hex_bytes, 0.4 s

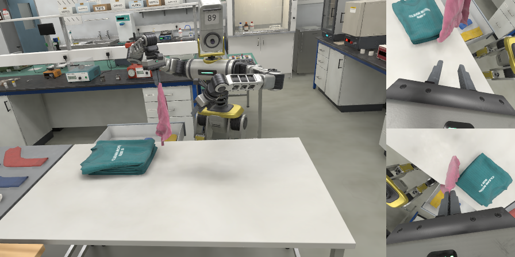R -211 371 1372, 5 100 -5, -69 0 -72, 2. L -23 484 1221, -50 74 44, 67 1 75, 38. Base. Camera 1571, -4 42 91, 100 8 0

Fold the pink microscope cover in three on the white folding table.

8777A672B800800800FFF7008AB8F68ABB37786A19800800800
